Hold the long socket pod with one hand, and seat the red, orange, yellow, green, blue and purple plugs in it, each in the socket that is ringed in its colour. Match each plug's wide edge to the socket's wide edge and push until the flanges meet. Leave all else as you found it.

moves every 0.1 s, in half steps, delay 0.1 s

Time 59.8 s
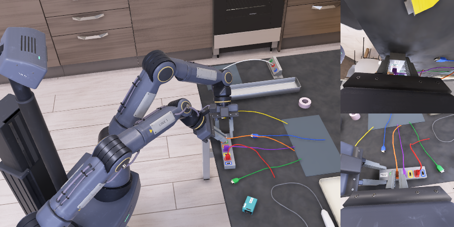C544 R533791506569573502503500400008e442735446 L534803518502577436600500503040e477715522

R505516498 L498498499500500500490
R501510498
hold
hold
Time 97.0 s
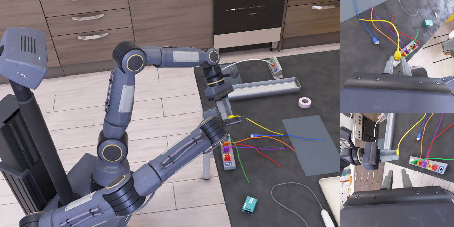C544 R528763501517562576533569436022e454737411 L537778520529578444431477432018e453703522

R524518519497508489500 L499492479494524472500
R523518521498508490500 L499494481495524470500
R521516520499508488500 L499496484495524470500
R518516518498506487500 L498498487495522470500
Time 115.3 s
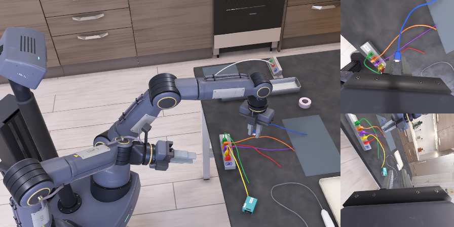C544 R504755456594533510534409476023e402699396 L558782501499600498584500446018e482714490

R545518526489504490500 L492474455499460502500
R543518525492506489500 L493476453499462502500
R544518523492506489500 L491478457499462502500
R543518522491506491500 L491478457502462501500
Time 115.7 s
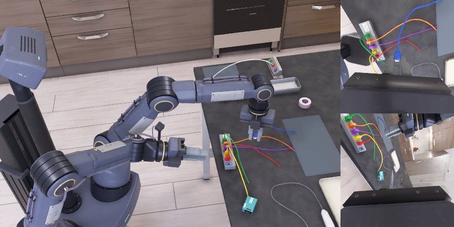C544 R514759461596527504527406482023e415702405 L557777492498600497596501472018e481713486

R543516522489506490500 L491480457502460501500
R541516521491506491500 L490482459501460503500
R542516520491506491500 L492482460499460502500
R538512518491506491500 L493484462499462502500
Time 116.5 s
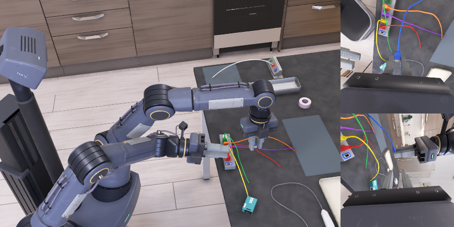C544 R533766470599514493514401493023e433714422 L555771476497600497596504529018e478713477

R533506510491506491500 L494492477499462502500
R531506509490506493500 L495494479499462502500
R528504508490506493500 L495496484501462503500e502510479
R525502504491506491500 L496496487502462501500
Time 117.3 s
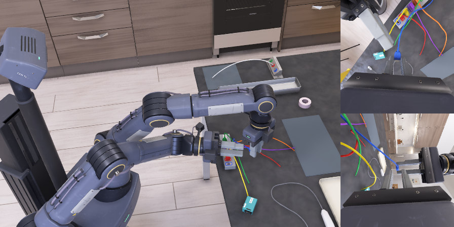C544 R545769473598503483504400504023e441725434 L554770470496600495570506571018e477715471

R498498499
R498498499
R500498500
R511500501500498500500
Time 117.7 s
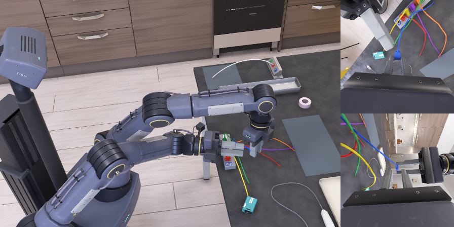C544 R545769473598503483504400504023e441726434 L554770470497600495569506572018e478715471

R523500503
R530500502500498500500
R528500503
R521498499
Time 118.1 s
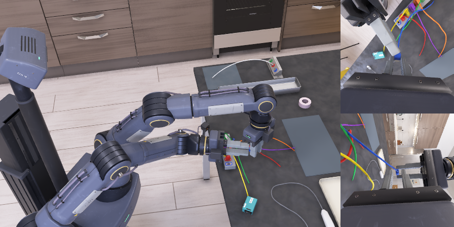C544 R550769473599503484504400504023e443728435 L554770470497600495569506572018e478715471

R513498498
hold
R498500499500498500500
R497498501500498500478
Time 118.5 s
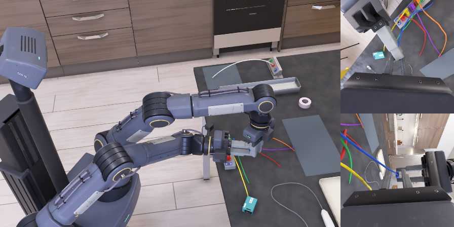C544 R553769473599503484504400504023e444730435 L554770470497600495570506572018e478715471

hold
hold
hold
hold
hold
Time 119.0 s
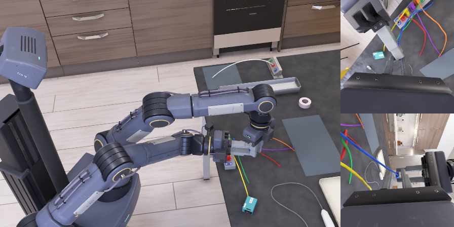C544 R553769473599503485504400504013e444730435 L554770470497600495570506572018e478715471

hold
hold
L496498498500500500511
hold
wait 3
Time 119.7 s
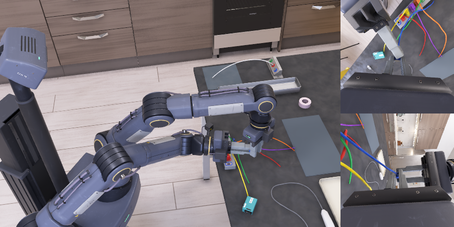C544 R553769473599503485504400504008e444730435 L554770470497600495570506572018e478715471

hold
hold
hold
L499480502
R496498498502500501500 L499462502
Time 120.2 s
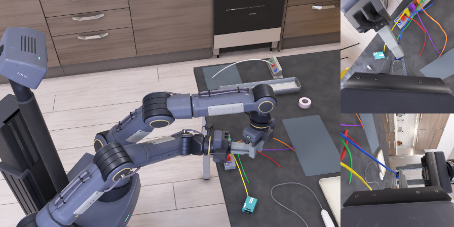C544 R553769473599503485504400504008e444730435 L554769470496600495570506572029e478715471

R493494501512500504500 L498454504495506497500
R489492503520500508500 L496458507490510497500
R484490505529500513500 L493466517485514499500
R481490506535502516500 L491478522483516498500
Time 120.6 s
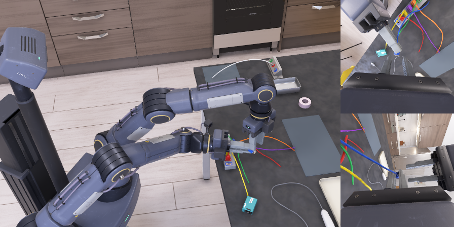C544 R552768474599509485508400495008e444729433 L554761471497600491573508568029e478714474

R478490507537502515500 L486488531481516497500
R475494509537504515500 L484494539482516495527
R471496508536506517500 L482500547480516494500
R470498509536506517500 L479506552480516494500
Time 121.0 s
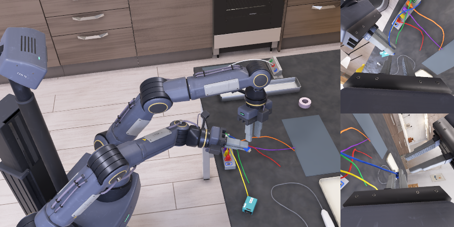C544 R547767476596524488519407468008e442725429 L552759478498598478581515557029e476710482

R470500509535506516500 L478512559483516493500
R470504509534508518500e501496480 L477516560483516493500
R468506510534510518500e503498481 L476522564481516493500
R469508511534512518500 L473526565481516493500
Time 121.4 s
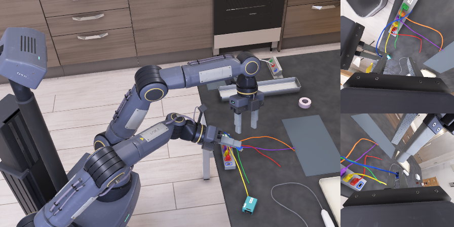C544 R541768478592538490527421445008e441723425 L548762491499594465587518545056e472707492

R469510511534512518500 L472530567482516491500
R469512511534512518500 L474534568482514491500
R470516509534514518500 L475536566482514491500
R472520510533516519500 L473540565482514491500
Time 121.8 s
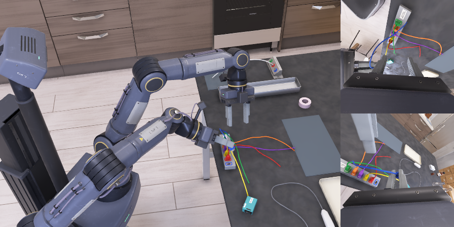C544 R535770480586551493530441425008e441722422 L543769505500588453593517533056e471706502

R475522509530516520500 L474542559483514489500
R477524509530518520500 L476544555483514489500
R480526508529518518500 L479546550483514489500
R483530507528518519500 L480548543483514489500
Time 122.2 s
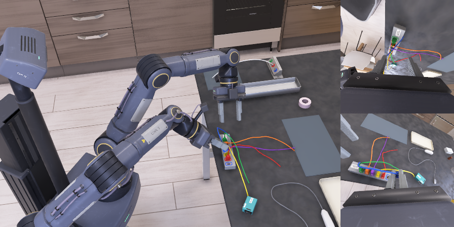C544 R530776483576565497525466409008e443723421 L538780519501581441597513519056e475710510

R486534506528520519500 L481548535483512489500
R490534506526522520500 L484546526483512489500
R494538503526522520500 L486548518482512486500
R498540504524522519500 L489546508482512486500
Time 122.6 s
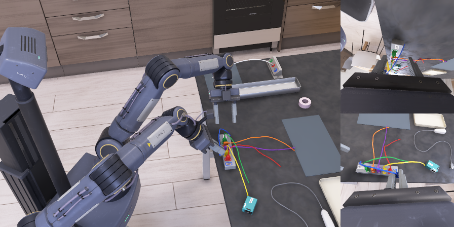C544 R529783484566575499516485402008e445726421 L535789524502573432599507510056e480714515

R502536501520520517500 L492540498486510488500e528530512
R502528501516514513500 L496528495491506491500
R501516498510508507500 L497514494494504495500
hold
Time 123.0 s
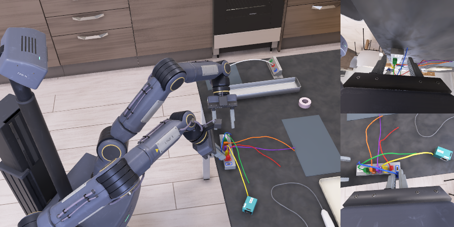C544 R529790484557582502504500400008e449731421 L534797524503567425600500504056e485720518

L498500499500500500500
hold
R498498499
R506498501
R515500501
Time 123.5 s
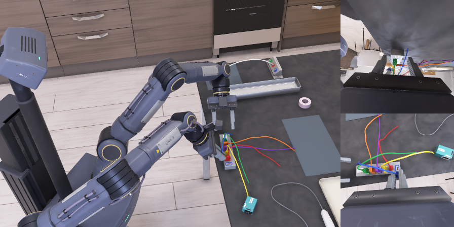C544 R530791484557582502503500400008e449731421 L534797524503566425600500503056e486720518

R521506499498500499500
R521510499499500497500
R518516500499500497500
R512518499e513522505
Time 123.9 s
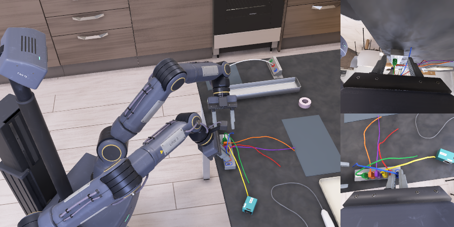C544 R534792485558582502503500400008e451734423 L534797524503566425600500503056e486720518

R504516500
R500510500
hold
R498500499
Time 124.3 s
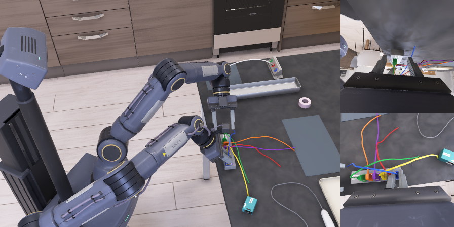C544 R536796485558582501503499400008e453737423 L534797524503566425600500503056e486720518

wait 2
L496498498500500500491
L497500496
L497506489
L499514481
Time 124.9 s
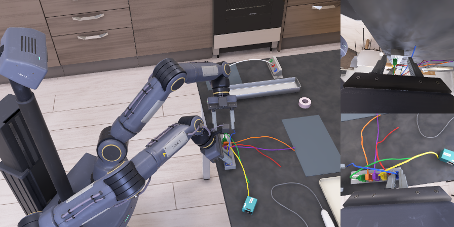C544 R536796485558582501503500400008e453737423 L534798524502566425600500503056e485720518

L499518477
L499518477
L497514480500498500500
L498510487
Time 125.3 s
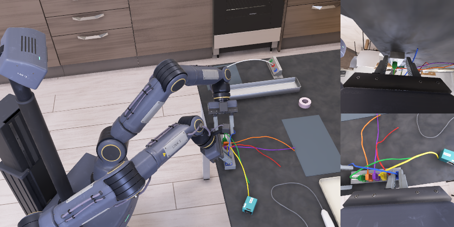C544 R536796485558582501503500400008e453737423 L534801520502566425600500503047e486720517

L497504492
L497500496
hold
L497498501501500498460
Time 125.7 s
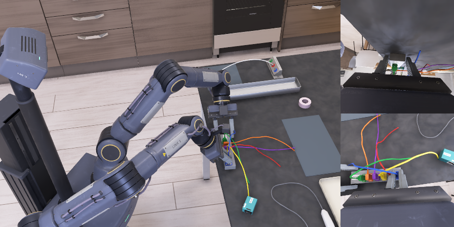C544 R536796485558582501503500400008e453737423 L534803518503566425600500504047e486720516

L498498499501500498460
L498498499500500500460
L498498499500500500460
L498498499500500500490
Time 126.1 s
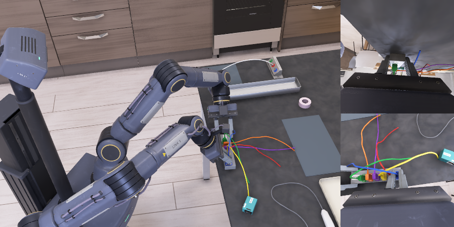C544 R536796485558582501503500400008e453737423 L534803518503566425600500504040e486720516

L498498499500500500490
L498498499500500500490
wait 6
R498502499
R498504499
R498504499
R498504499
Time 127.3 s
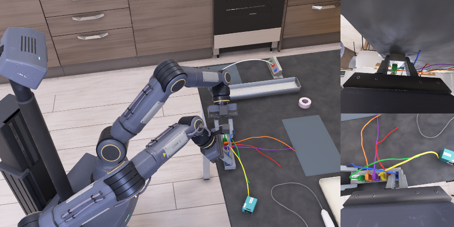C544 R536796485558581501503500400008e453737423 L534803518503566425600500504040e486720516

R501504498
R501504498
R501504498
hold
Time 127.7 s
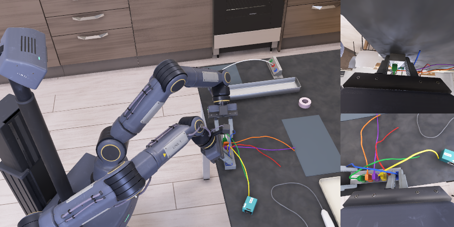C544 R536796485558581502503500400008e453738424 L534803518503566425600500504040e486720516

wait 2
R498506499
R498510499
R496514498
R496516500
R494516499500500504500
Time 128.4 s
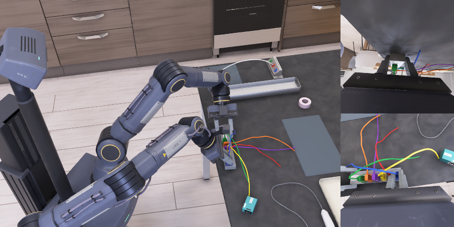C544 R536797485559581502503500400008e453738423 L534803518504566425600500505040e486720516

R494516499
R494518499
hold
R494520499
R494520499499500506500
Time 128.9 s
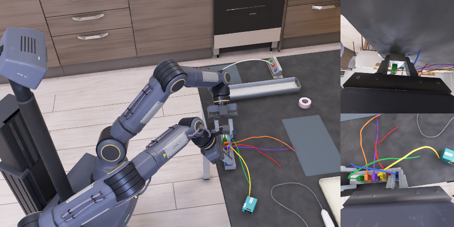C544 R536797485558581502503500400008e453738423 L534803518504566425600500504040e486720516

hold
R496518500
hold
hold
hold
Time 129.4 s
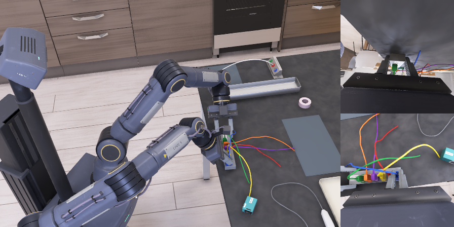C544 R536798485557582502503500400008e453738424 L534803518503566425600500504040e486720516

R496504500
R496492500
R496488500
hold
hold
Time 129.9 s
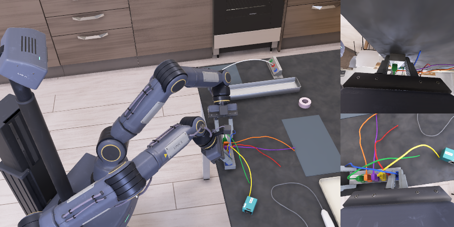C544 R536797485556583501503500400008e453738424 L534803518503565424600500504040e486721516

hold
R496498498501500498500
R496500498
R498502499502500496500
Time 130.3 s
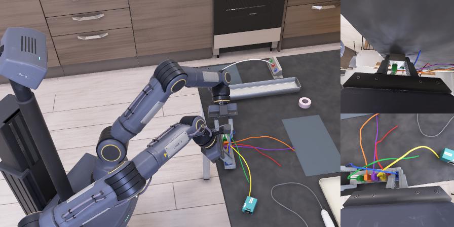C544 R536797485556583501503500400008e453738424 L534803518503565424600500504040e486720516

R498502499502500496510
R498500499501500498505
hold
hold
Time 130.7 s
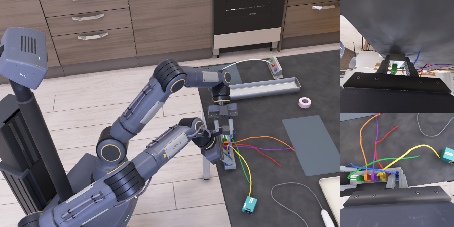C544 R536797485558582502503501400011e453738423 L534803518503567425600500504040e486720516

hold
hold
hold
Re506510497
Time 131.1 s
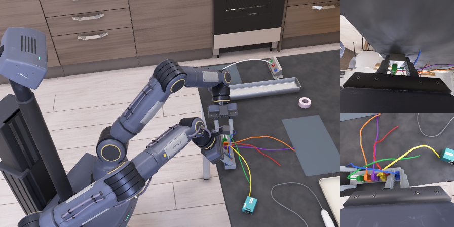C544 R536797485558582502503501400013e453738423 L534803518503567425600500504040e486720516

Re511516492
R496500498e514520490
R492490498e509510491
R485476499499500502500
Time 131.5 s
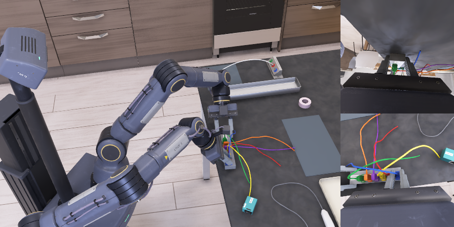C544 R536797485558582502503501400013e455740421 L534803518503567425600500504040e486720516

R476460499
R470454500499500502500
R464470513498500499500
R455494531498500495500
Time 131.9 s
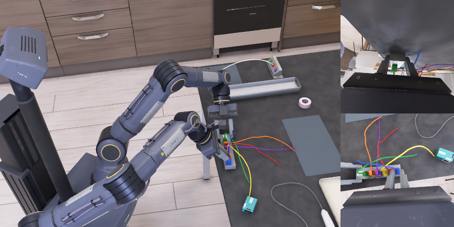C544 R532790485557582502503500400013e453737420 L534803518503566425600500504040e486720516

R460514551500500491500
R474522568500500491500
R489526578502500492500e501530564
R498524578502500492500e502540569
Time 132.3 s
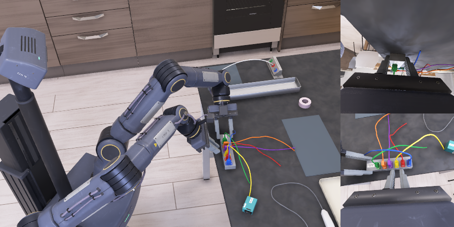C544 R525793499562579502503500400013e450736430 L534803518503566425600500504040e486720516

R507520569500498491500
R512514556500498491500
R510506532e501530532
R504500513502500496500e505520512
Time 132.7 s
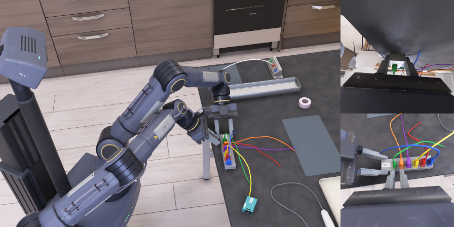C544 R527797510565576502504500400013e450742440 L534803518503566425600500504040e486720516

R500498500e504508500
Re499500502
hold
hold
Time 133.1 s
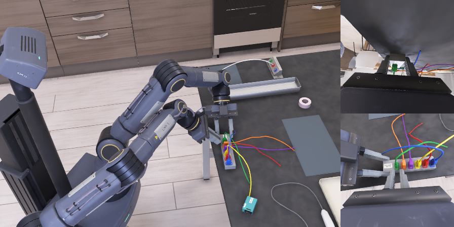C544 R528797511566575503504500400013e451744441 L534803518503566425600500504040e486720516

R507500499
R516500499498498499500
R524502501
R526500502
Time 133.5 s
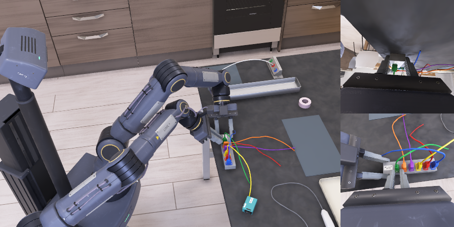C544 R530797511566575503504500400013e451745442 L534803518503566425600500504040e486720516

R522500500
R516498499500500500500
R507498499
R501498498
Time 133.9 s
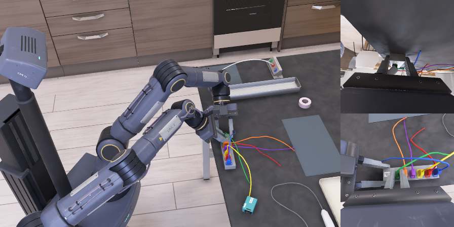C544 R535798511566575503504500400013e451750445 L534803518503566425600500504040e486720516

hold
R498498499500500500488
hold
hold
hold
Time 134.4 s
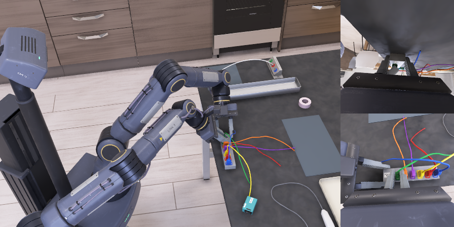C544 R535798511566575503504499400009e451750445 L534803518503566425600500504040e486720516

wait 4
R496500498
R496506498
R496512498
R498514499501500503500
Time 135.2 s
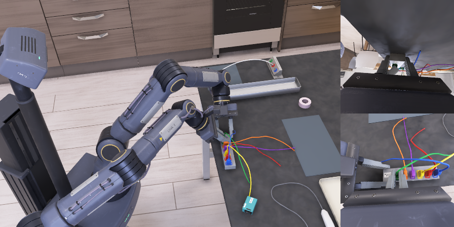C544 R535798511566575503504500400008e451750445 L534803518503567426600500504040e486720516

R498518499499500506500
R498520499499500506500
R498520499499500506500
R498520499498500508500
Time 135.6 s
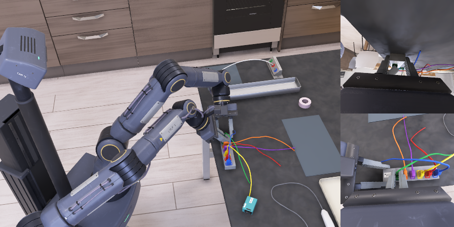C544 R535798511565576503504500400008e451751446 L534803518503567426600500504040e486720516

hold
R497522501
hold
hold
hold
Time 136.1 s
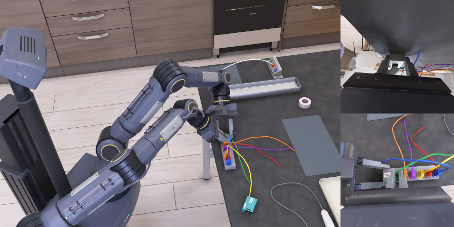C544 R535798511563577502504499400007e451752447 L534803518503567426600500504040e486720516

hold
R498520499
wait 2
R498514499
R498510499
R498504499501500503500
R498500499501500503510 L496498498498500499510
R496498498502500501505 L496498498498500499508
